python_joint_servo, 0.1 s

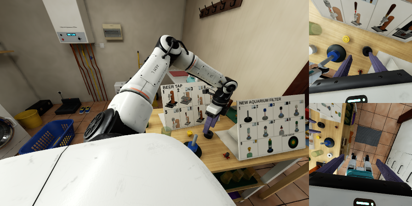R joints 137 3 -98 75 136 -97 72, 371 41 373, 0 0 -100, 0 -100 0, 128. L joints -50 132 24 85 -58 63 -52, 489 421 90, -1 0 -100, 91 42 -1, 67. Torso joints 392. Base. Head 77 32. Camera 91 87 523, 20 82 -53, 97 -23 0
right.servo_j([2.388, 0.047, -1.717, 1.312, 2.381, -1.693, 1.255])
right.gripper.move(0.128)
left.servo_j([-0.874, 2.295, 0.422, 1.482, -1.007, 1.099, -0.905])
left.gripper.move(0.067)
torso.move(0.392)
base.move(0.000, 0.000, 0.000)
head.move(1.336, 0.564)

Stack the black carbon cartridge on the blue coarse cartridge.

right.servo_j([2.388, 0.049, -1.716, 1.314, 2.383, -1.693, 1.255])
left.servo_j([-0.992, 2.333, 0.461, 1.354, -0.975, 1.070, -0.964])
